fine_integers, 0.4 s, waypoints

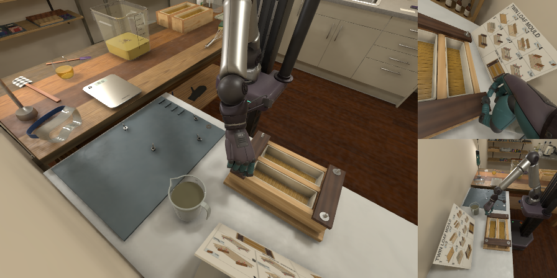R 505 246 108, 0 0 -100, 61 79 0, 9, tips 18 30 107, 18 62 108, 6 45 65, -10 42 57, -22 41 52. Base. Camera 848 344 625, -55 -35 -76, -59 81 5
50485,24638,10792,10152,29718,57,868,1797,2978,10677,1821,6237,10803,644,4455,6459,-1032,4165,5748,-2177,4100,5217,0,0,0

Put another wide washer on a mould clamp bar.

50501,24623,10566,10148,29722,55,0,1788,3227,10485,1901,5721,10567,645,4457,6450,-1048,4181,5717,-2132,4060,5251,2,-1,0
